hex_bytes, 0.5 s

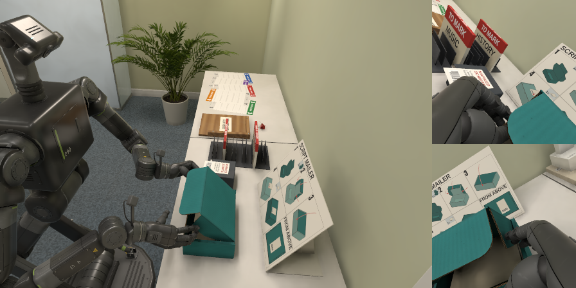R -85 737 597, 43 43 79, 86 6 -50, 96, tips 15 -12 123, 20 105 124, 4 107 126, -12 107 121, -28 104 102. L -21 741 805, 84 37 -40, -43 0 -90, 0, tips 16 -38 124, 21 -54 127, 4 -52 125, -12 -51 121, -27 -49 109. Base. Camera 877, 2 58 82, 100 -4 0

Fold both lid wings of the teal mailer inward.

80183078C8027F17EF0008008008008087ED8048007F18098027E28028007F2806800800800800800800FFF800800800800800800800800800800800800800800800800800800
